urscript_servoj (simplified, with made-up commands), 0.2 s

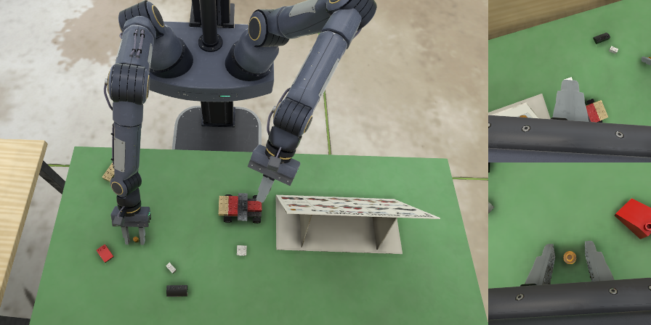R joints -13 75 -34 80 125 11 63, 663 -214 21, 57 1 -82, 1 -100 0, 38. L joints 24 33 42 86 136 -42 3, 623 175 353, 53 -25 -81, -42 -91 0, 0. Torso joints 573. Base. Camera 949 111 1214, -44 2 -90, -2 100 3
right: servoj([-0.2217, 1.3067, -0.5889, 1.3935, 2.1818, 0.1947, 1.1056])
right: rq_move(166)
left: servoj([0.4157, 0.5838, 0.7297, 1.5066, 2.3695, -0.7243, 0.0605])
left: rq_move(255)
set_torso([0.573])
set_base([0.000, 0.000, 0.0000])

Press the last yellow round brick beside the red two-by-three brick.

right: servoj([-0.2228, 1.3070, -0.5899, 1.3950, 2.1829, 0.1954, 1.1053])
right: rq_move(254)
set_base([0.000, 0.000, 0.0001])
